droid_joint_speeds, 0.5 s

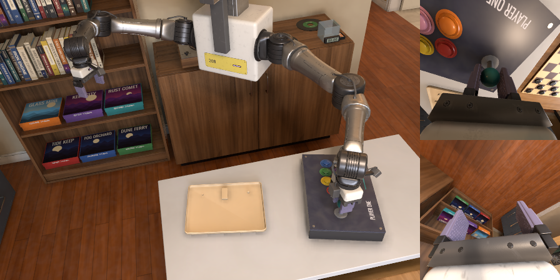R joints 115 56 -102 93 105 -97 122, 534 -360 1090, 1 2 -100, 100 7 2, 94. L joints 89 63 -93 52 -88 88 119, 550 646 923, 0 0 -100, 76 65 0, 33. Torso joints 336. Base. Camera 1331 727 1860, -62 -43 -66, -50 86 -10

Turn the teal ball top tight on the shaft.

[0.00, 0.00, 0.00, -0.01, 0.00, 0.00, 0.00, 0.00, 0.03, 0.00, -0.04, -0.01, 0.02, -0.01, -2.24, 0.76, -0.002, 0.000, 0.000, 0.000]
